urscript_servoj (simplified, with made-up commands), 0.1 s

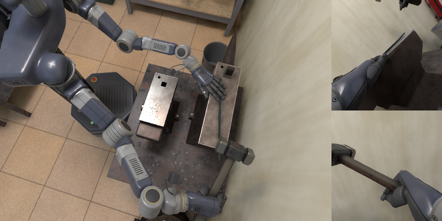R joints 50 82 18 33 43 -67 -6, 626 -649 983, 71 42 -57, 67 -66 35, 0, tips 12 49 116, 21 26 113, 6 38 71, -10 35 66, -23 37 64. L joints -32 65 12 33 36 -39 -52, 684 -232 768, 34 -43 -84, -47 69 -55, 28, tips 56 -104 75, 27 -142 99, 4 -151 104, -17 -143 100, -40 -120 88. Torso joints 352. Camera 447 -604 1646, 3 32 -95, 100 -8 0
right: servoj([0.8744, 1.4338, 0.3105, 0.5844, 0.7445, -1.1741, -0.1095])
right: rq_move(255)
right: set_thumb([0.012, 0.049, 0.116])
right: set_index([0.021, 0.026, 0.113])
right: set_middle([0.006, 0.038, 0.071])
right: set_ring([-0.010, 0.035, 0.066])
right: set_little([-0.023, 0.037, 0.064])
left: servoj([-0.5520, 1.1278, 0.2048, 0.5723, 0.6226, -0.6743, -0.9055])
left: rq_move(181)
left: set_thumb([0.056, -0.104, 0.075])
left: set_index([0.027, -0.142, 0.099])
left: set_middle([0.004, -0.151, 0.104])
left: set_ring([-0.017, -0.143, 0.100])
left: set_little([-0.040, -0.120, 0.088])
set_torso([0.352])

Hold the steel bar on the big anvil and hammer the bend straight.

right: servoj([0.8798, 1.4432, 0.3135, 0.5723, 0.7487, -1.1808, -0.0864])
right: set_thumb([0.018, 0.057, 0.113])
right: set_index([0.023, 0.016, 0.105])
right: set_middle([0.007, 0.038, 0.067])
right: set_ring([-0.009, 0.037, 0.061])
right: set_little([-0.020, 0.038, 0.059])
left: servoj([-0.5593, 1.1461, 0.1952, 0.5245, 0.5830, -0.6867, -0.8469])
left: rq_move(223)
left: set_index([0.025, -0.142, 0.099])
left: set_middle([0.005, -0.139, 0.115])
left: set_ring([-0.018, -0.141, 0.102])
left: set_little([-0.039, -0.114, 0.094])
